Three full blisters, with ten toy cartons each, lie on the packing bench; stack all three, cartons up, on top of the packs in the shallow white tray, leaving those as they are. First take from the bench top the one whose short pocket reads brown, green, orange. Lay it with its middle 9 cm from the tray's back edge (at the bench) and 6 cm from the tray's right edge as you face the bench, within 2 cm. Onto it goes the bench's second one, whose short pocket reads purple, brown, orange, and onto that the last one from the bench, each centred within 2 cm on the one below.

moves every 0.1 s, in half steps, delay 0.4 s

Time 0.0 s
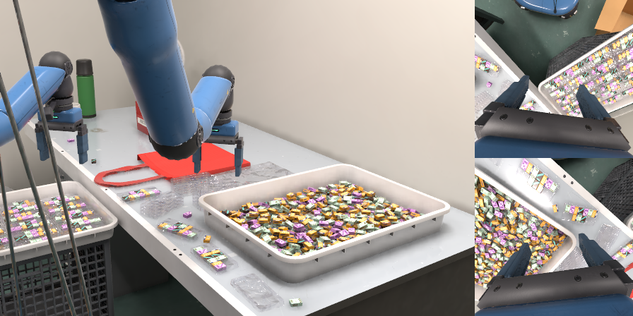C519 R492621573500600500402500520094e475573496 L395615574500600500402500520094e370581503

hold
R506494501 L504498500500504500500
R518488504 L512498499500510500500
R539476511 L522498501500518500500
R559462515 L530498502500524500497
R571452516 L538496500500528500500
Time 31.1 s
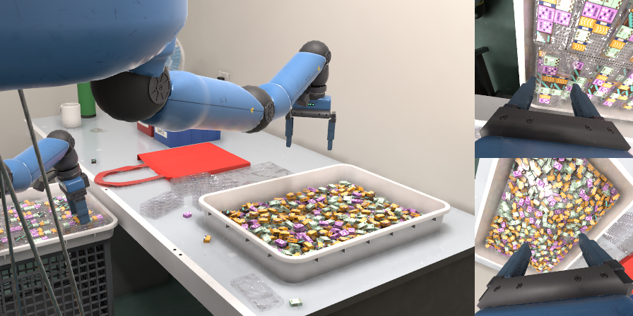C519 R550607588500600500402500520094e509567521 L391668611514598510444500583069e369609526

L490430463498500500516
L494450469
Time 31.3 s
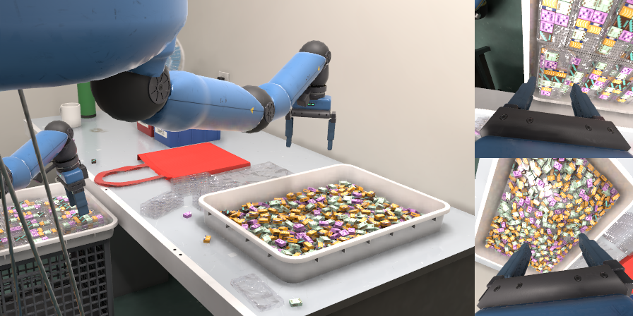C519 R550607588500600500402500520094e509567521 L391659610514599509444500583069e369609526

L496470481
L499486492
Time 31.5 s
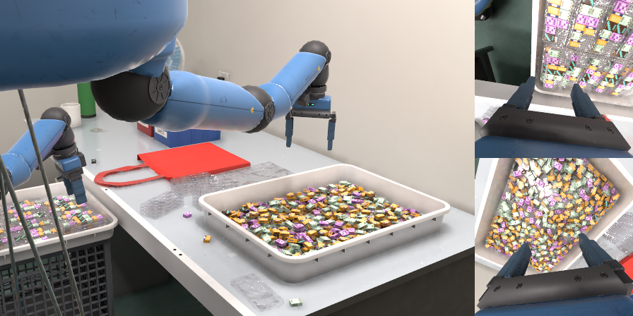C519 R550607588500600500402500520094e509567521 L391650607514598510444500583086e368611524

hold
hold
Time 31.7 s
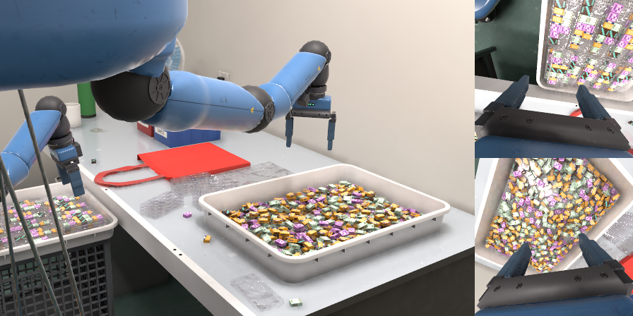C519 R550607588500600500402500520094e509567521 L390643603514598510444500583094e368612523

hold
hold
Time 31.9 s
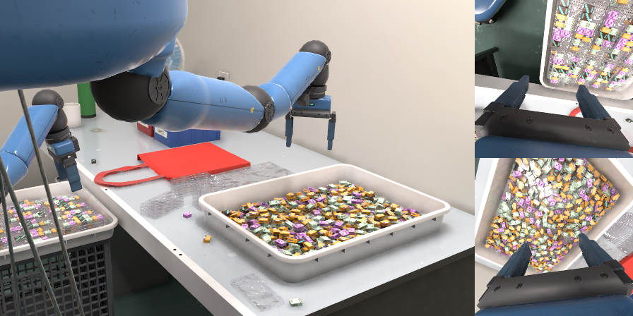C519 R550607588500600500402500520094e509567521 L389640601514599509444500583094e368612523

hold
hold
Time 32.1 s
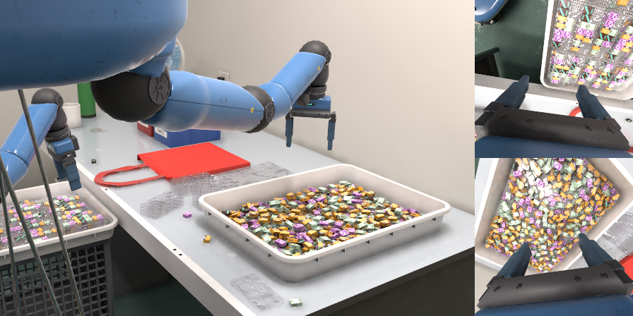C519 R550607588500600500402500520094e509567521 L389640601514599509444501583094e368612523

hold
hold
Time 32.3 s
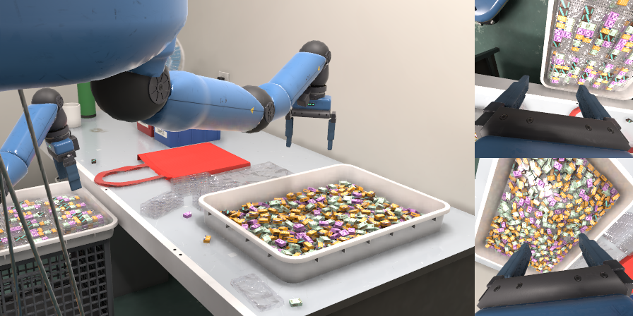C519 R550607588500600500402500520094e509567521 L389640601514599509444501583094e368612523

hold
hold
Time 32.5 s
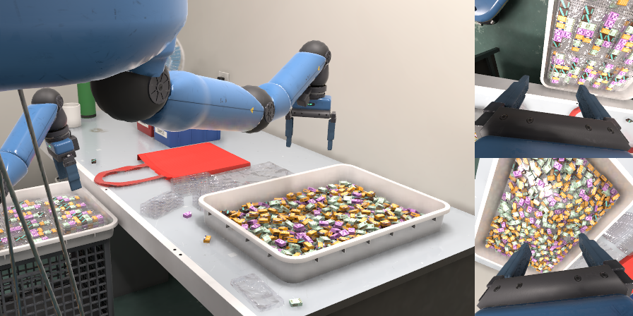C519 R550607588500600500402500520094e509567521 L389640601514599509444501583094e368612523

hold
hold
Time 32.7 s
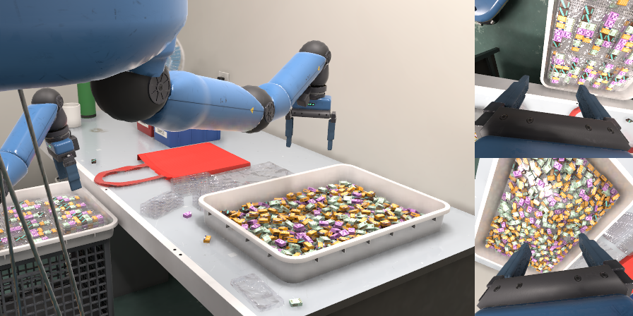C519 R550607588500600500402500520094e509567521 L389640601514599509444501583094e368612523

done
